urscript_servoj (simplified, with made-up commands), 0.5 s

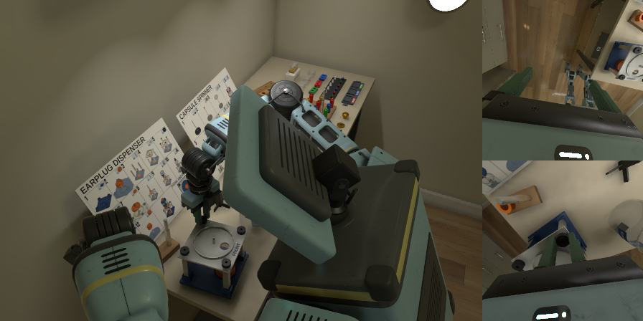R joints 139 28 -116 102 -73 72 83, 494 -122 152, 0 0 -100, -27 -96 0, 24. L joints 11 135 35 113 135 -84 41, 398 291 355, 0 -1 -100, 0 -100 1, 110. Torso joints 408. Base. Camera 41 583 1048, 33 -70 -63, -91 -43 1
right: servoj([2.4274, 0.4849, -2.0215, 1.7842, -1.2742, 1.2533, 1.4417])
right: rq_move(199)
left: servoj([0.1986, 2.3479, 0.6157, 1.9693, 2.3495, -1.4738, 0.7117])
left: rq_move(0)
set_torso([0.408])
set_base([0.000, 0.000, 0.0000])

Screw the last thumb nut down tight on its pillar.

right: servoj([2.5193, 0.4360, -2.1433, 1.7791, -1.1741, 1.1679, 2.4715])
right: rq_move(223)
left: servoj([0.2013, 2.3479, 0.6171, 1.9677, 2.3508, -1.4764, 0.7114])
set_base([0.000, 0.000, -0.0002])
